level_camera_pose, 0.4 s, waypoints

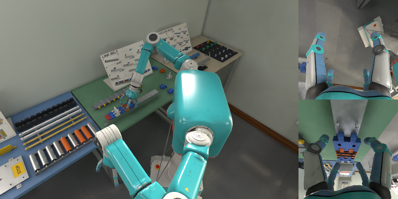R -134 873 837, -34 90 -29, 4 -29 -96, 91, tips 0 -65 123, 56 0 123, 0 40 123, -40 0 123. L -122 700 317, 0 100 0, -17 0 98, 126, tips 0 73 123, 73 0 123, 0 -73 123, -73 0 123. Base. Camera 951, 2 70 72, 100 -2 0
R466718459466590471504471404091t500500500i500500500m500500500r500500500 L469675329500600500483500598126t500500500i500500500m500500500r500500500 B500500500

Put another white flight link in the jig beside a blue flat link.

R466717459466589471505471404097t500510500i498500500m500515500r486500500
